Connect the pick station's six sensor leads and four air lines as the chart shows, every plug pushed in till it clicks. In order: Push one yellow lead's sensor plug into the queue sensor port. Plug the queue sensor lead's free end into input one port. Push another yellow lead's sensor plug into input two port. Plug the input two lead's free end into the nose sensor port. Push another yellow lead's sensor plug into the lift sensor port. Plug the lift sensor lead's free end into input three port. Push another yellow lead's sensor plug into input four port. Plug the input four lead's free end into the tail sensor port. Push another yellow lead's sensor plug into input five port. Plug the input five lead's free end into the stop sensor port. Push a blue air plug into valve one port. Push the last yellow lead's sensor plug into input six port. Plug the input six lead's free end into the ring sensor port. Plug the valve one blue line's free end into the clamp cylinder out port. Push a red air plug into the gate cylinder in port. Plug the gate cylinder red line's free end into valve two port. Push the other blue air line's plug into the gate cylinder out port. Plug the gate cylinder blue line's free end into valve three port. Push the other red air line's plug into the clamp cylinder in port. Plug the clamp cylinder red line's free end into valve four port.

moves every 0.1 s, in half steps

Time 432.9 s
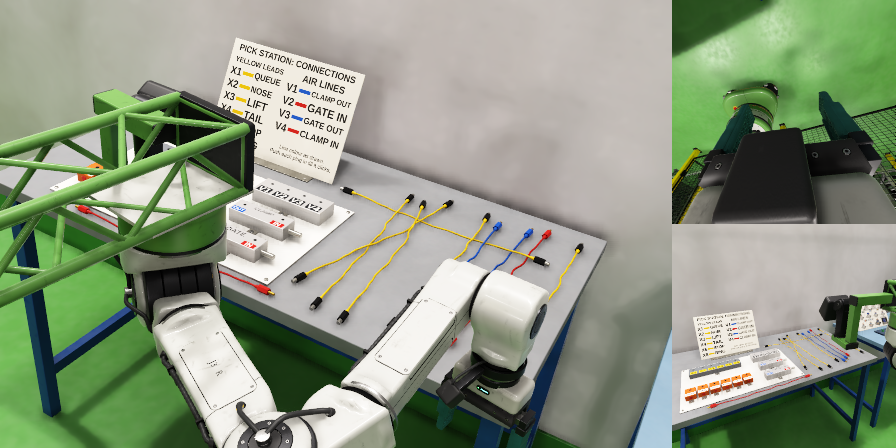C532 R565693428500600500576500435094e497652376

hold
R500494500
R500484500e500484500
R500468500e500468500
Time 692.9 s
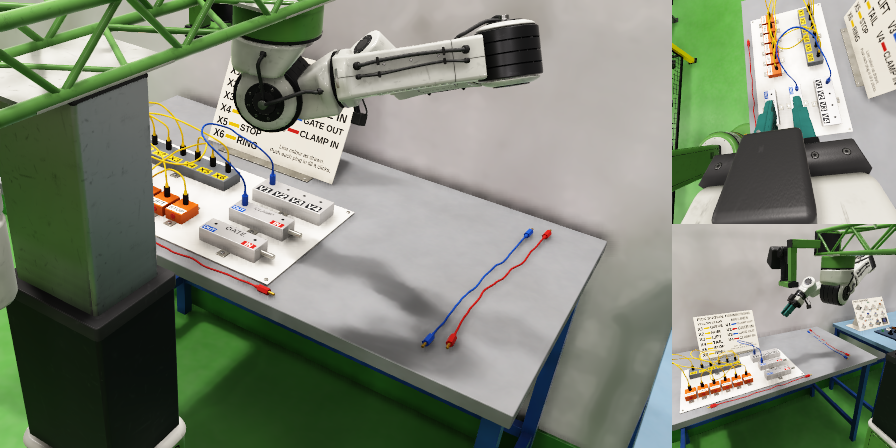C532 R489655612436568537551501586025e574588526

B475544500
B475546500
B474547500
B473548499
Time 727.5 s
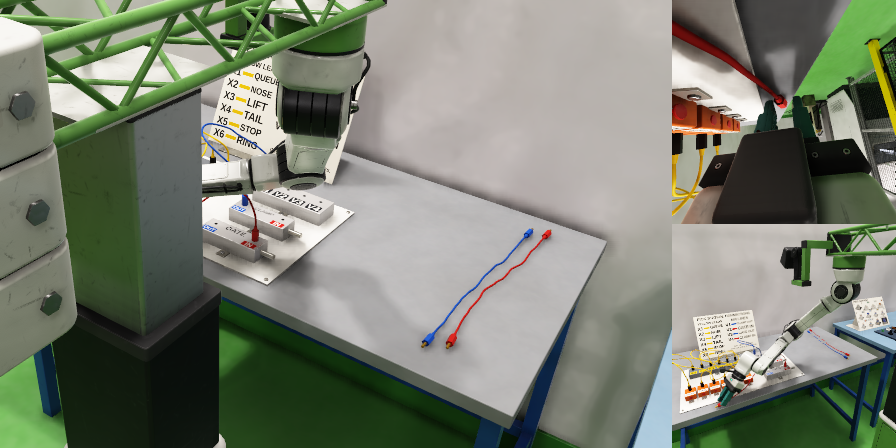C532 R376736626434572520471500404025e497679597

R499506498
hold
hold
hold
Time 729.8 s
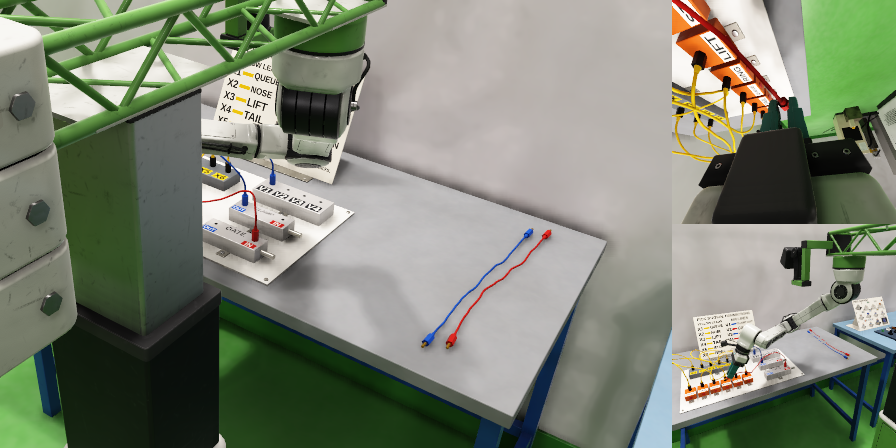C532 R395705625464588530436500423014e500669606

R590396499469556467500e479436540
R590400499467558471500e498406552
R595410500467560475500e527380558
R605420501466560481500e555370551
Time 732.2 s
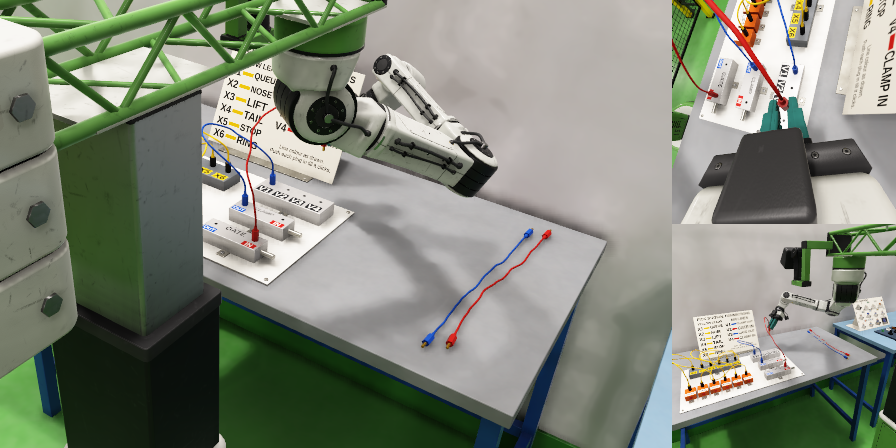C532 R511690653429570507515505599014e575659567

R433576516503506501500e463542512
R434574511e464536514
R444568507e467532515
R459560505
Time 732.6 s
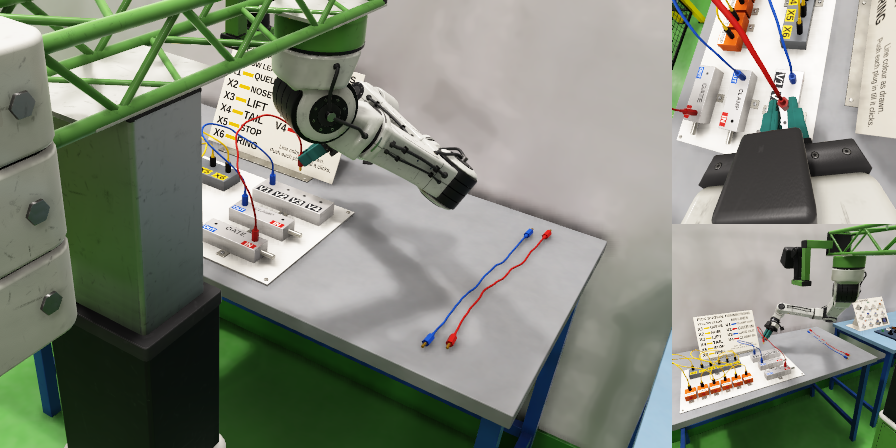C532 R496708657428569511519505598014e568667569

R476544502
R489532502
R496520500
R498508501
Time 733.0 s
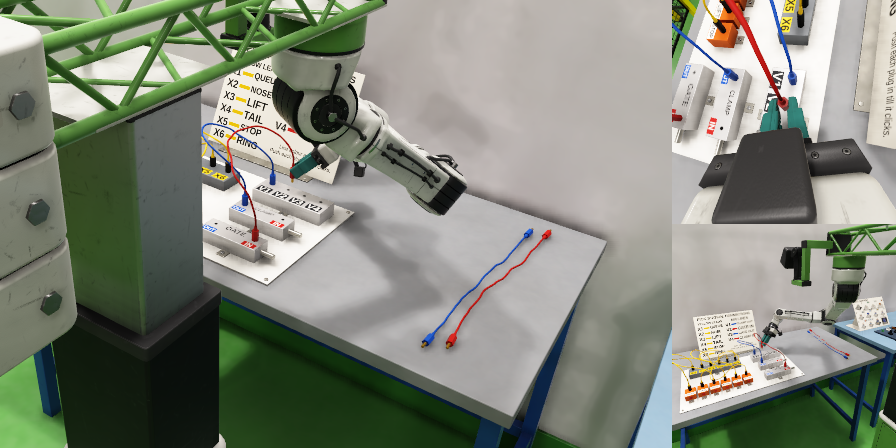C532 R493716657429569511519505598014e564671570

hold
hold
hold
hold
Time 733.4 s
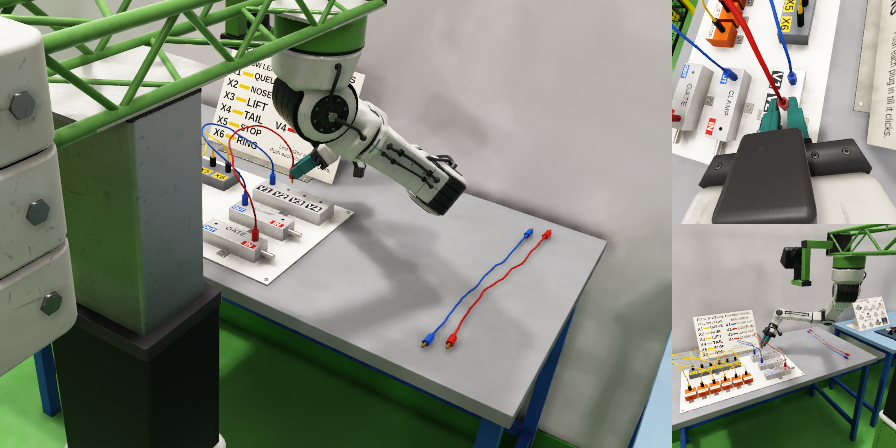C532 R493716658429569511520504598014e564671570

hold
hold
hold
R496502500
R494502501
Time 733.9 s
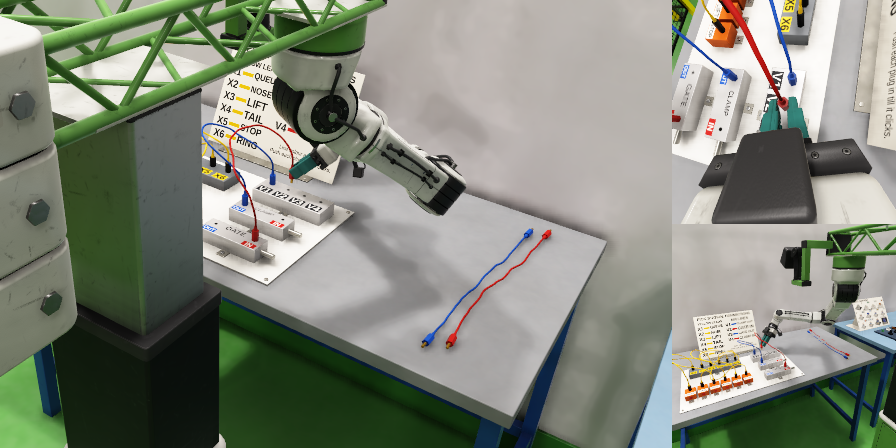C532 R492716658429569511519504598014e564671570

R491504501
R491504501501500502500
R494514501
R498522501
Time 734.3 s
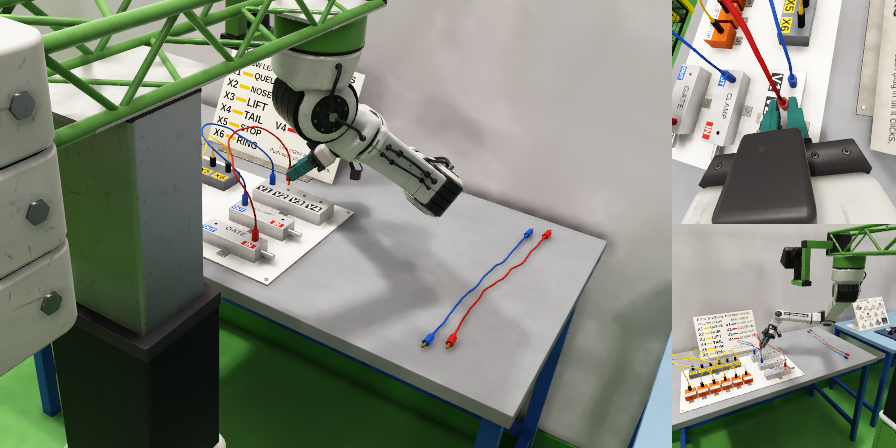C532 R491719658428569511519504598014e563672570

R502520499
R502512499
R500508500
R500508500
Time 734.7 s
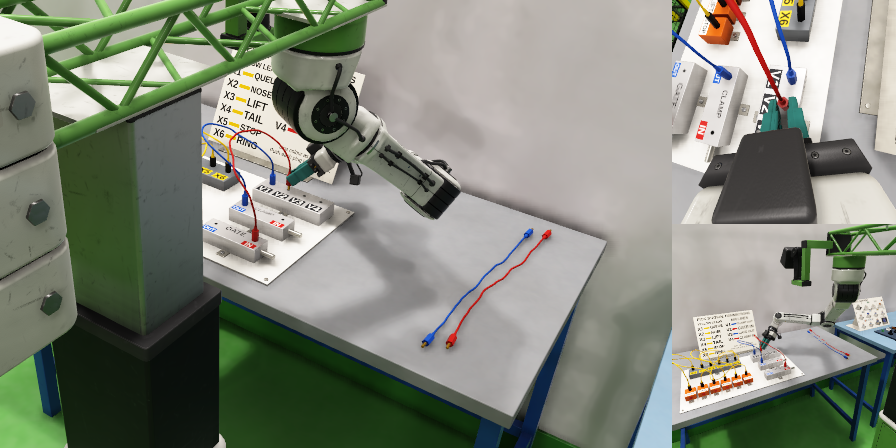C532 R491721658428569511519504598014e562674570

R500508500
R500508500
R500508500
hold
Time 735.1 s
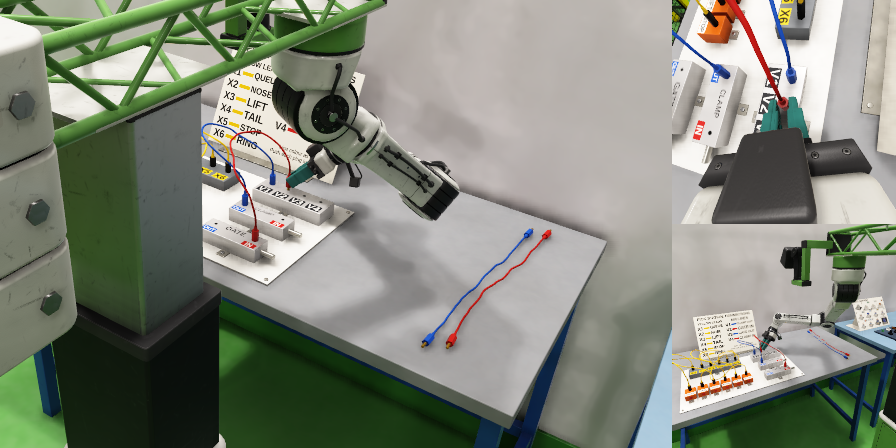C532 R491723658428568511519504598014e561674570

hold
R500512500
R500520500
R500524500
R499526498e497502502
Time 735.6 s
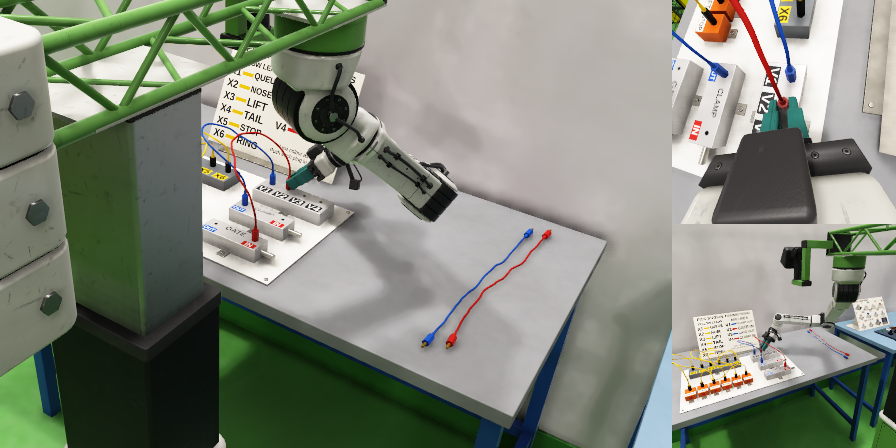C532 R491724658427567512519504598014e560675570

R499524498
R501516497
R501510497
R501504497497500495500
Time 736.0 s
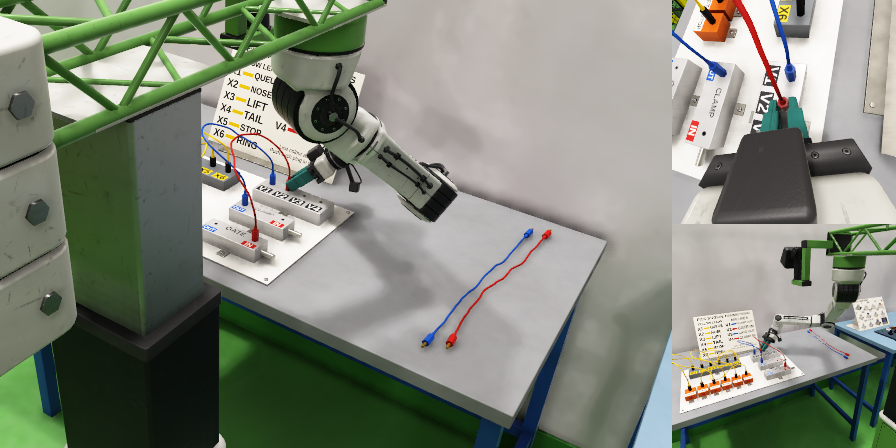C532 R491725658427567512519504598014e560675570

R501500497
R501498497
R502496499
hold
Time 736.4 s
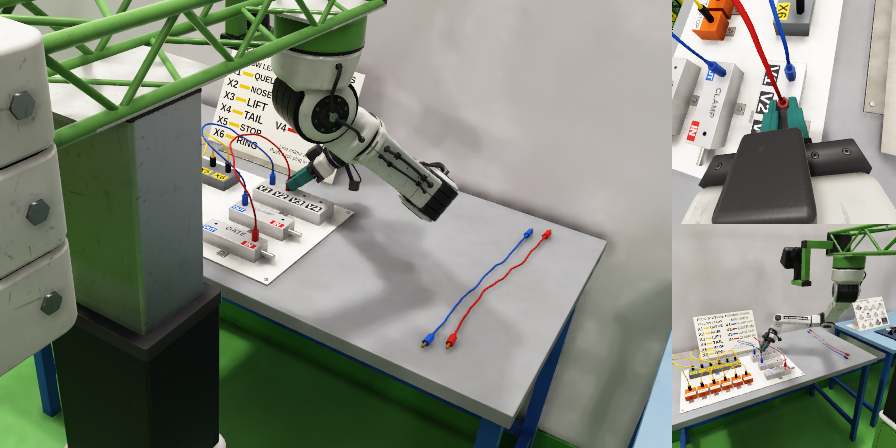C532 R491725658428568512520504598014e561675570

hold
R501504497
R501510497
R501512497
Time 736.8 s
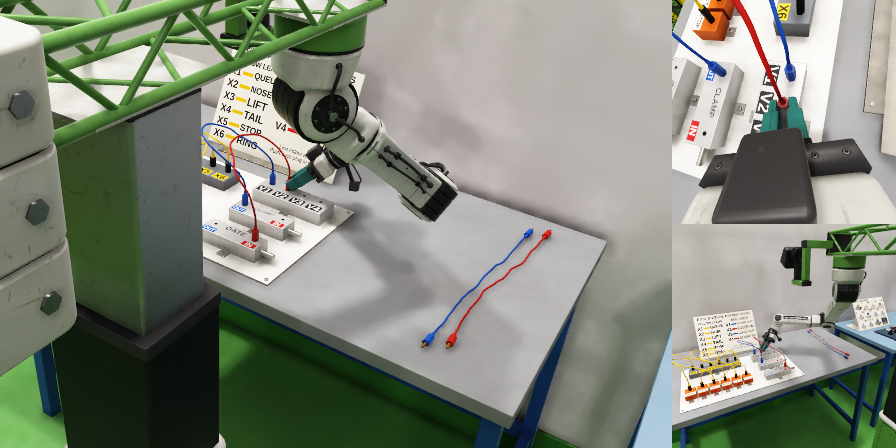C532 R491725658427568512520504598014e560675570

hold
R501508497
R501502497
hold
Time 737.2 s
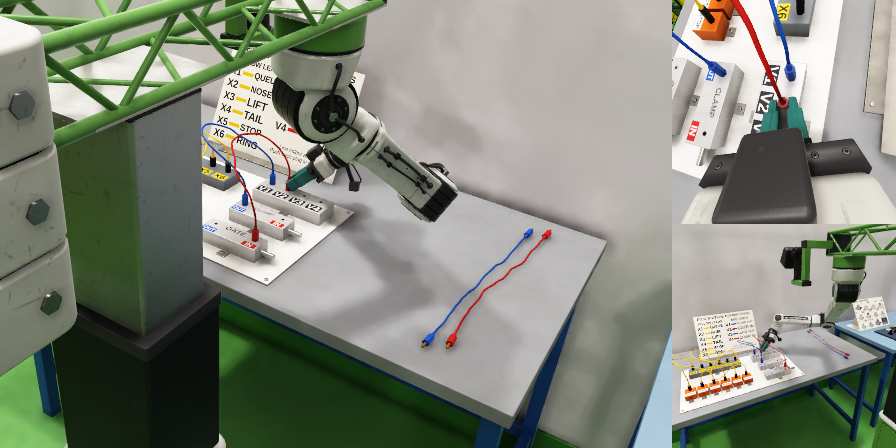C532 R491725658428568512520504598014e560675570

hold
R500500500500500500500
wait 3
R500500500500500500512
hold
hold
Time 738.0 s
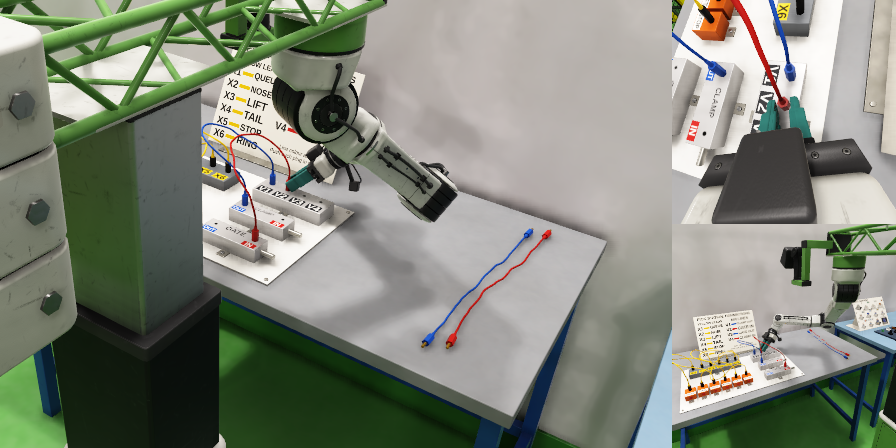C532 R491725658428568512520504598023e560675570

hold
hold
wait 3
R499498498499500498500
hold
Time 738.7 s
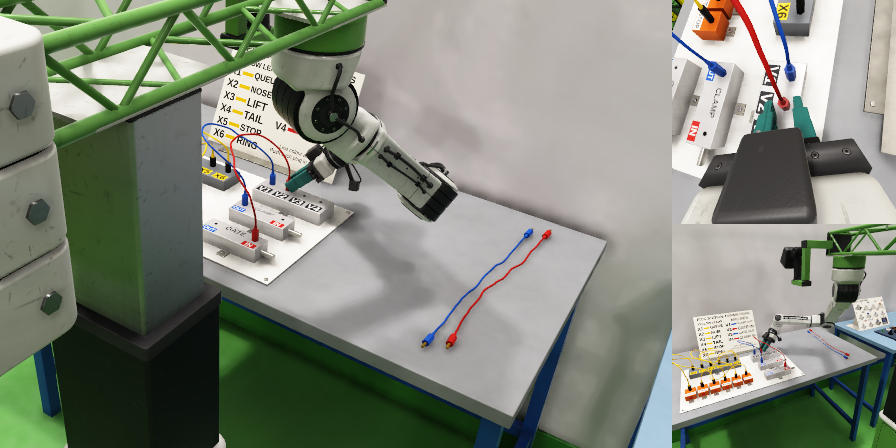C532 R491725658428569512520504598026e560675570

hold
hold
R503496498
R512492497
R523480496
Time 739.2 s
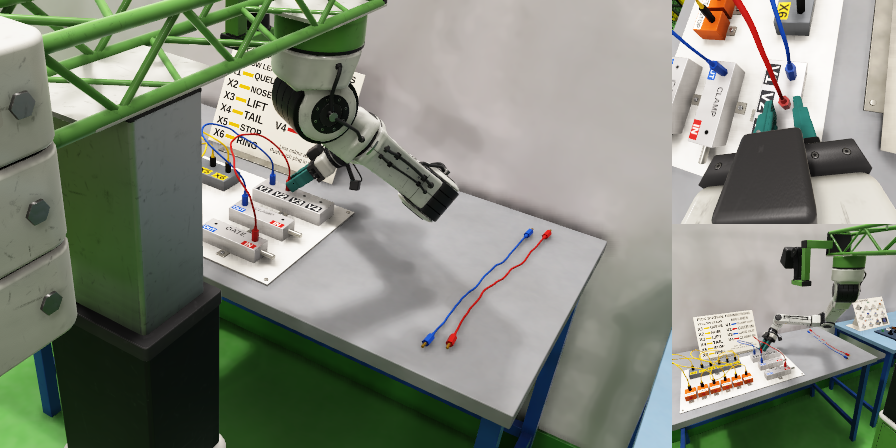C532 R492724658428569512520504598026e561674569

R536466495
R551450491
R563438489
R575430486e544462476
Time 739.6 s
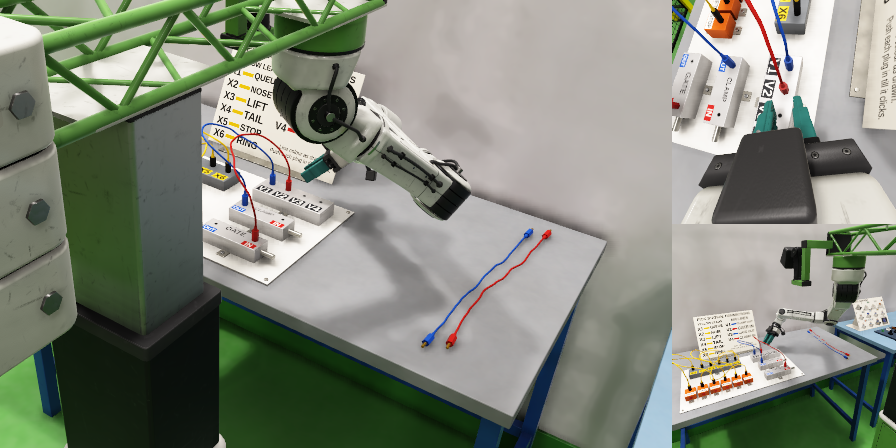C532 R502715656428569512520504598026e567671566

R578428482499504498500e546460471
R572436476499512494500e543468459
R561452466496520489500e538478446
R551470456492534482500e534486431
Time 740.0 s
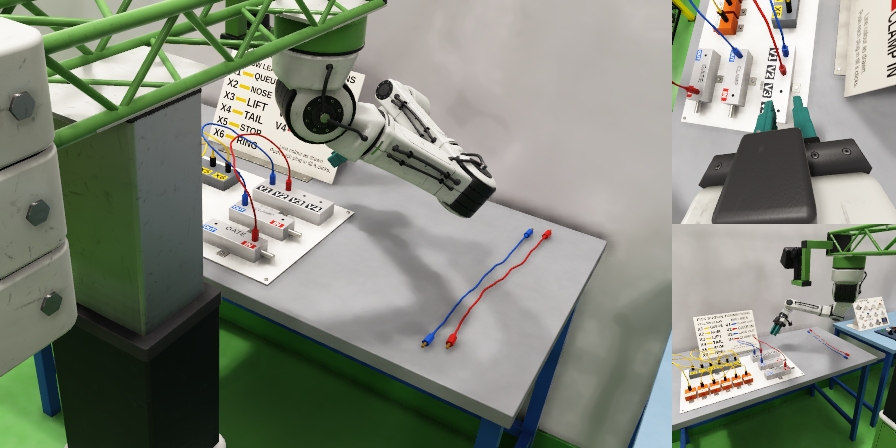C532 R518702651433572517529504596026e576664557

R539486447489544477500e527492424
R528500442487552473500
R522506439482556473500
R517508446482550478500
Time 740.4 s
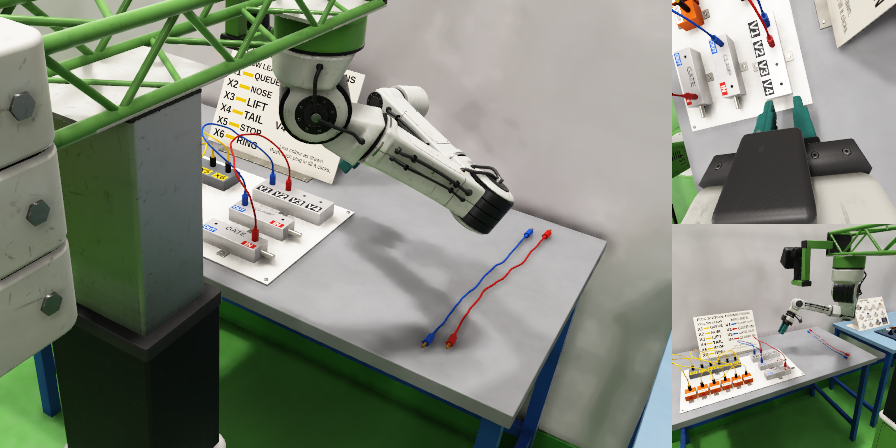C532 R524701639456585530562504578026e580663542

R512508458484540481500
R508506470488528488500
R505504481491516493500
R502502492496508498500
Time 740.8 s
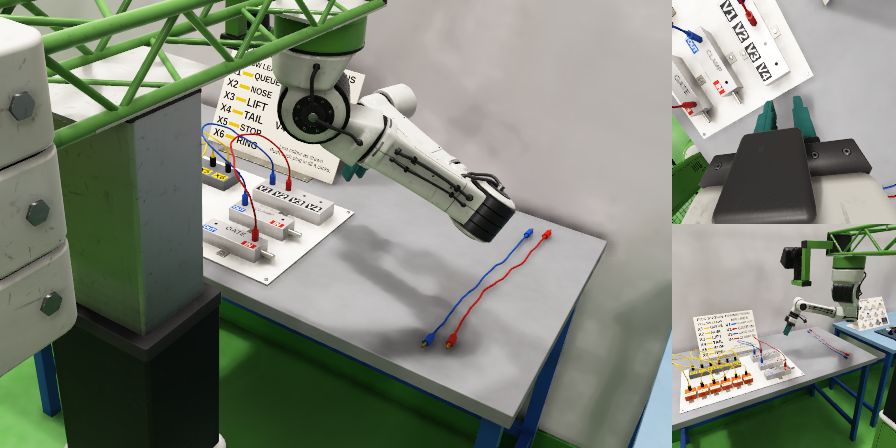C532 R527702632471591530577504563026e580664538

hold
hold
hold
B497498500
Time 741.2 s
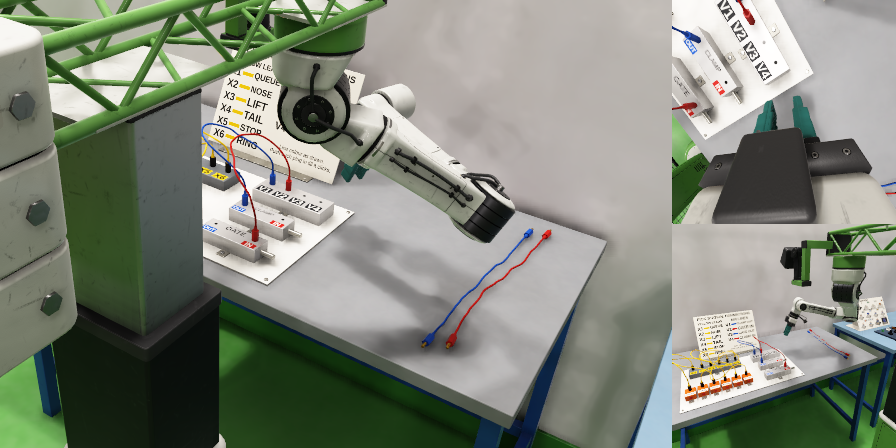C532 R527702632472591530579504561026e580665538

B490494500
R501498497 B481487500
B472481499
B465478499
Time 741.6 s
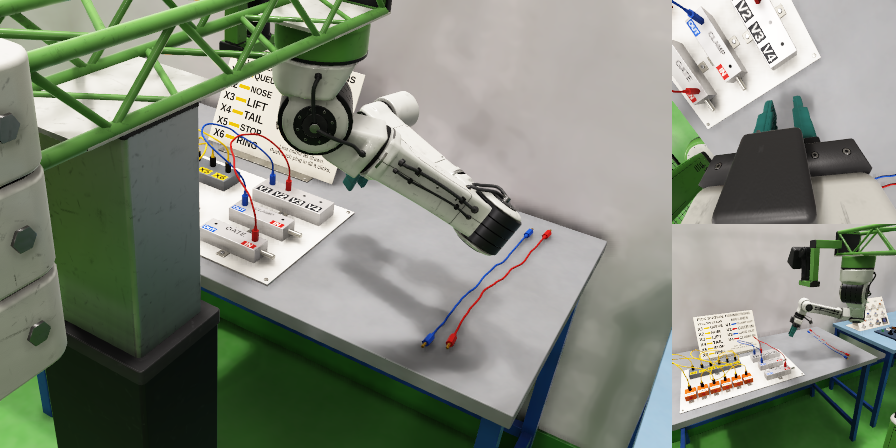C532 R528702620472591530579504561026e581665528

B461475500
B460474500
B462475499
B467479499
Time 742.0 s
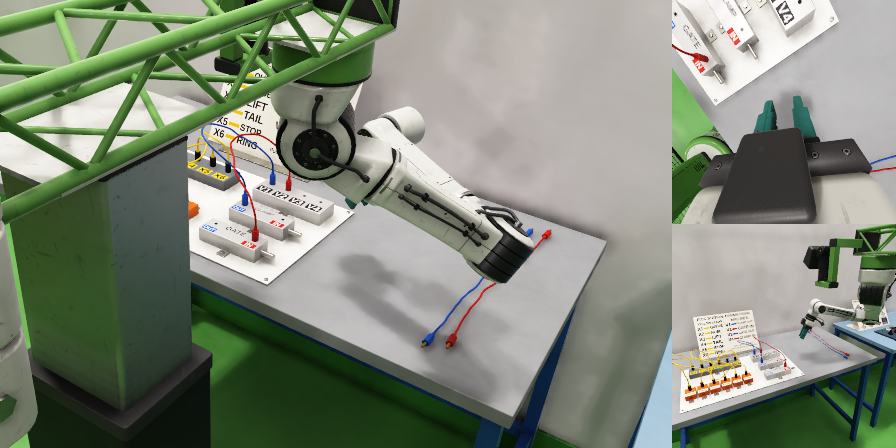C532 R529702599472591530579504561026e581665508

B474484500
B484490500
hold
hold
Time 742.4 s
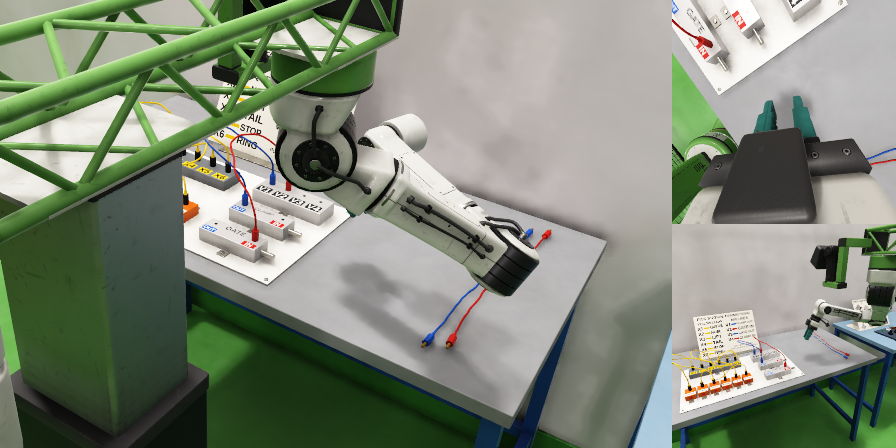C532 R529702593472591530579504561026e582665499

hold
hold
hold
R506500494496504498500
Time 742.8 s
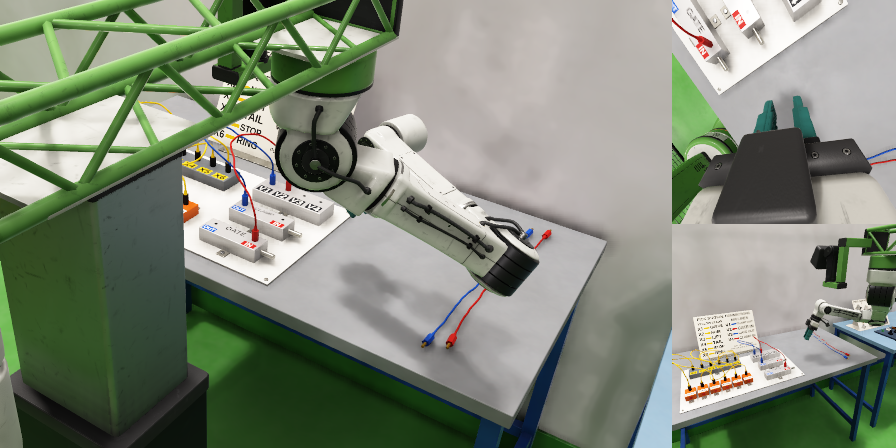C532 R529702593472591530579504561026e582665499

R514502487491508493500
R524504477483514487500
R534506464473522481500
R543510451461530477500
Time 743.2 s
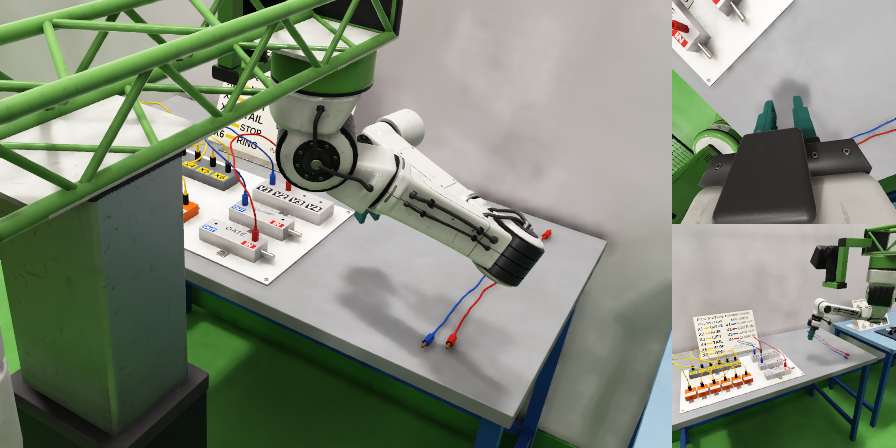C532 R535703587486597518587503549026e583661501

R550512443453536474500e519454540
R551516437445540477500e528424548
R549518434442542480500e532398555
R547518433442542483500e528390556
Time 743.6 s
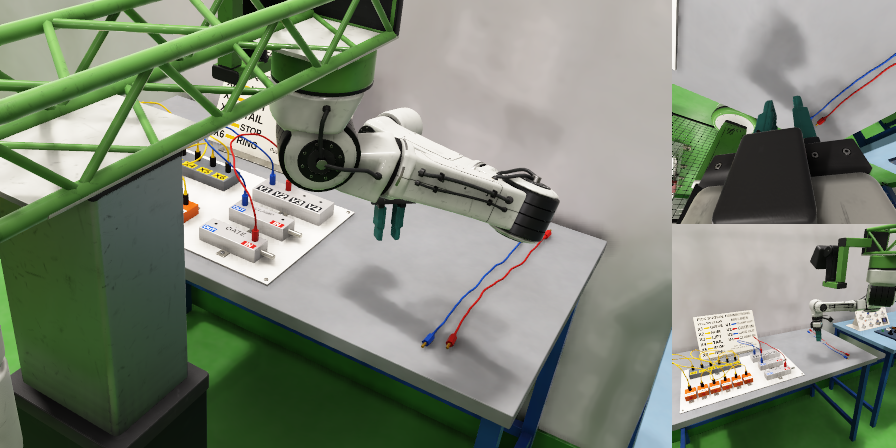C532 R545707574502598480598503521026e589647510

R548518435442544488500e515404554
R555522435446548495500e507442528
R562528436452552500500e504472507
R573532439459556505500e506486487
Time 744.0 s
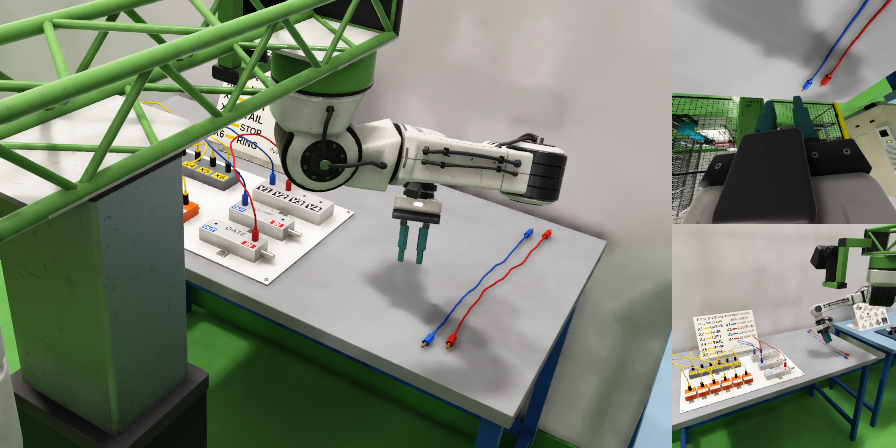C532 R558713560491584446599501484026e591633516

R579534445467558508500e507502473
R573534450475554508500
R564530458481546507500
R546524468489534504500
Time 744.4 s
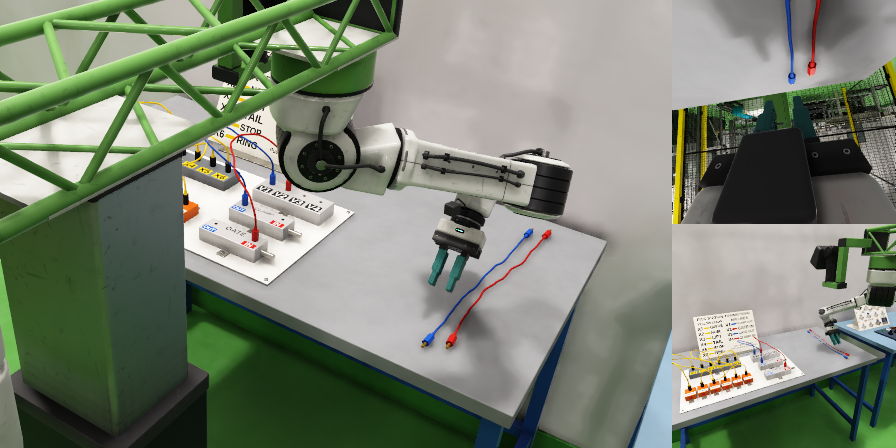C532 R571719551467573440587500451026e592636510

R529518478493522504500
R515510489497510502500
hold
R499500498
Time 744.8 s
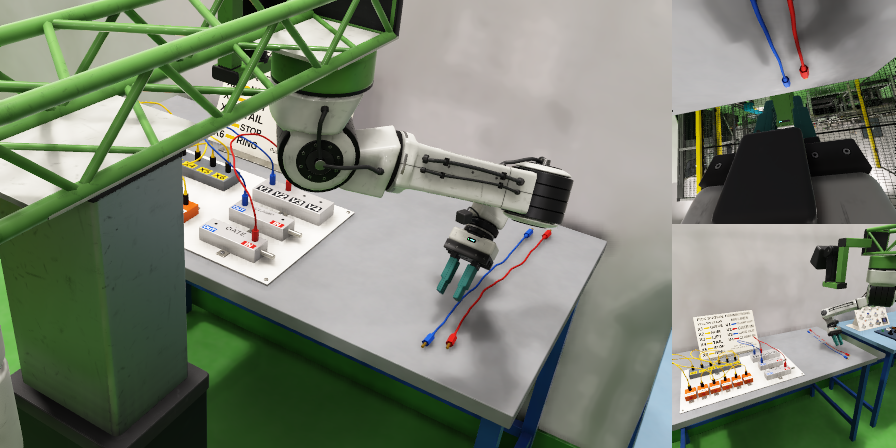C532 R575721548459570442582500442026e592638507

hold
hold
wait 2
R496504493
R490512483
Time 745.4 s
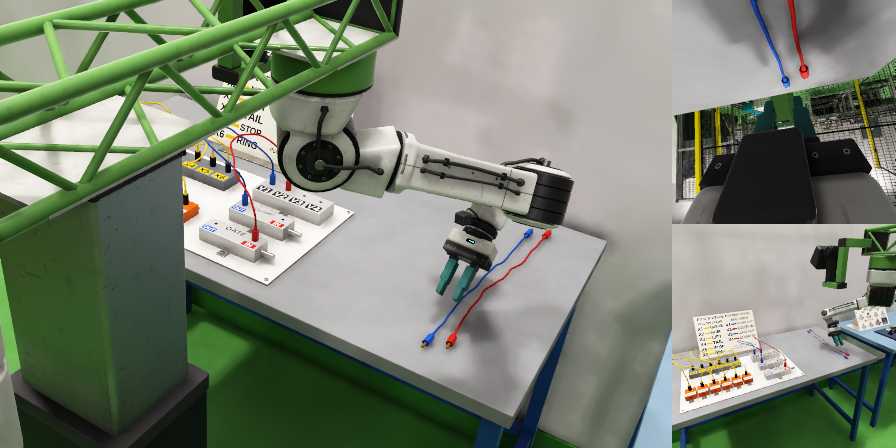C532 R575722547459570442582500443026e592638507

R479524468502498499500
R472536456502496499500e501512469
R468542449500496500500
R472544452500496500500
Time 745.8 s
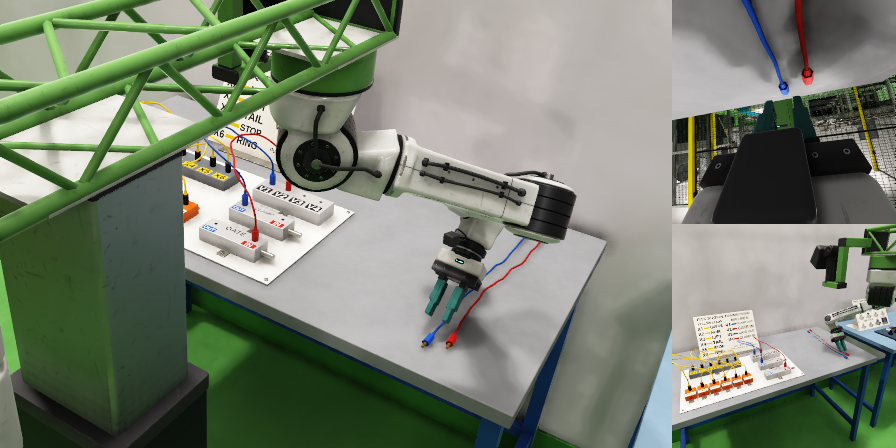C532 R569730538461571441583500445026e592641501

R479540464
R486534476
R493524488
R497512495
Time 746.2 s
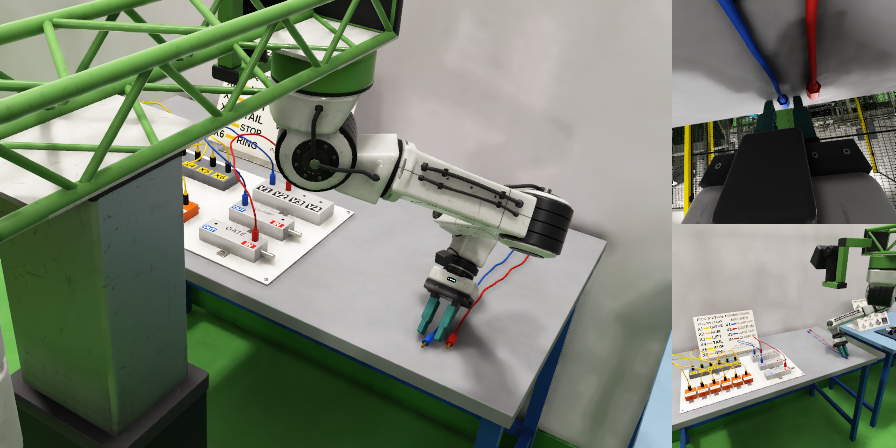C532 R566736533462571441584500446026e591645497

R499504498
R500502500
hold
hold
R500498500500498500474
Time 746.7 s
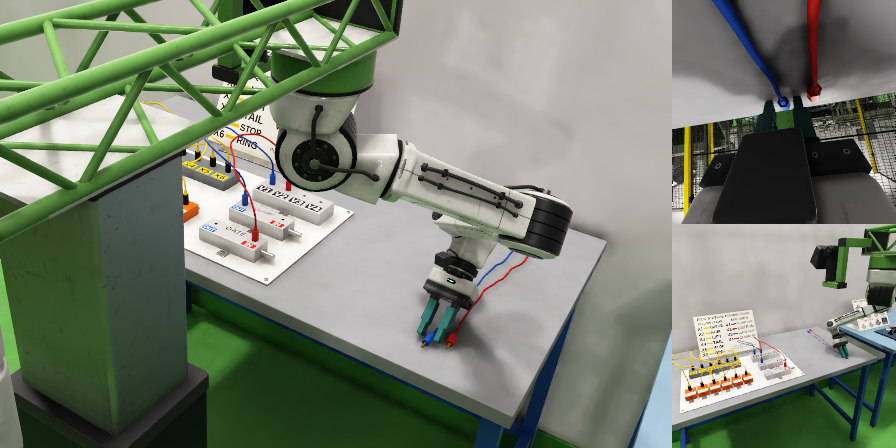C532 R566737533462571441584500446026e591646497

hold
hold
hold
hold
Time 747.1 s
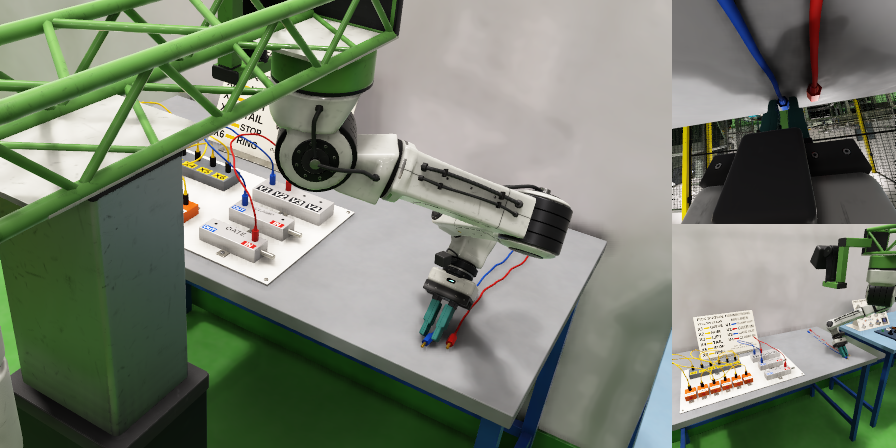C532 R566737533462571441584500446015e591646498

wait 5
R499500498
hold
hold
hold
R502492499
R501484502
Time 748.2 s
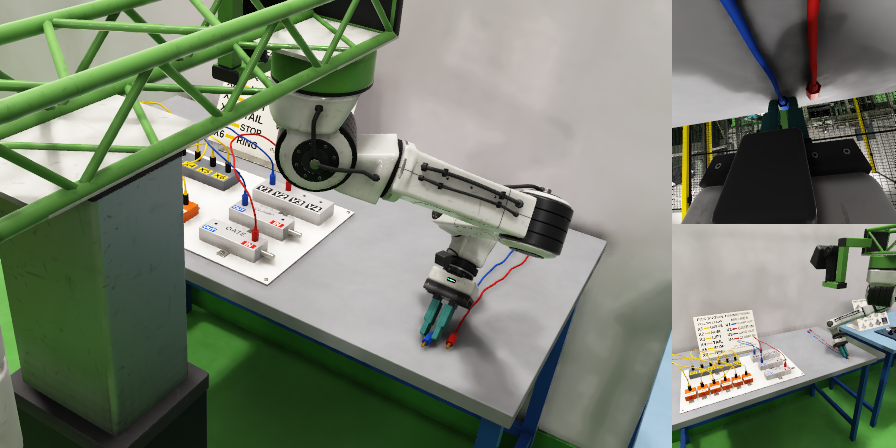C532 R566736533462571441584500446014e591645497

R496470505
R485460511502500499500
R467452515503500498500
R444450519503500498500e507474505
